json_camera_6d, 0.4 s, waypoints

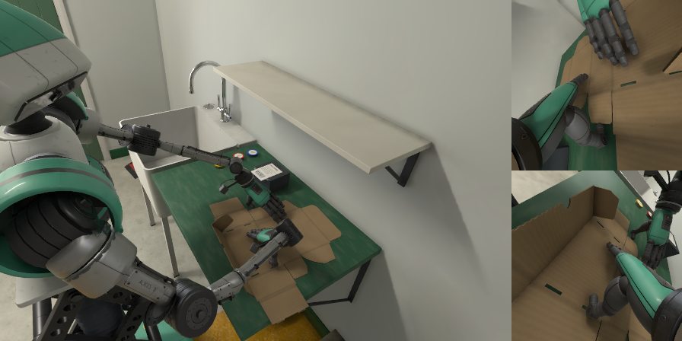R 34 294 973, 2 85 52, -48 -45 75, 96, tips 15 16 107, 28 148 91, 5 158 96, -15 144 97, -39 124 84. L 15 167 1146, 6 70 71, -82 -38 44, 96, tips 15 -16 107, 27 -143 97, 4 -153 102, -17 -145 97, -38 -123 85. Base. Camera 807, 5 -80 -59
{"right": {"position": [0.034, 0.294, 0.973], "rotation": [-0.874, 0.272, -0.402, -0.485, -0.449, 0.750], "gripper": 0.096, "thumb": [0.015, 0.016, 0.107], "index": [0.028, 0.148, 0.091], "middle": [0.005, 0.158, 0.096], "ring": [-0.015, 0.144, 0.097], "little": [-0.039, 0.124, 0.084]}, "left": {"position": [0.015, 0.167, 1.146], "rotation": [-0.574, 0.603, -0.554, -0.817, -0.376, 0.438], "gripper": 0.096, "thumb": [0.015, -0.016, 0.107], "index": [0.027, -0.143, 0.097], "middle": [0.004, -0.153, 0.102], "ring": [-0.017, -0.145, 0.097], "little": [-0.038, -0.123, 0.085]}, "base": [0.000, 0.000, 0.000]}

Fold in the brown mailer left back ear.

{"right": {"position": [0.030, 0.309, 0.977], "rotation": [-0.862, 0.266, -0.430, -0.506, -0.416, 0.756], "gripper": 0.096, "thumb": [0.016, 0.016, 0.107], "index": [0.029, 0.149, 0.090], "middle": [0.013, 0.149, 0.107], "ring": [-0.014, 0.141, 0.101], "little": [-0.039, 0.124, 0.084]}, "left": {"position": [0.019, 0.173, 1.139], "rotation": [-0.561, 0.606, -0.564, -0.820, -0.316, 0.477], "gripper": 0.096, "thumb": [0.015, -0.016, 0.107], "index": [0.027, -0.143, 0.097], "middle": [0.004, -0.153, 0.103], "ring": [-0.017, -0.145, 0.097], "little": [-0.038, -0.123, 0.085]}, "base": [0.000, 0.000, 0.001]}
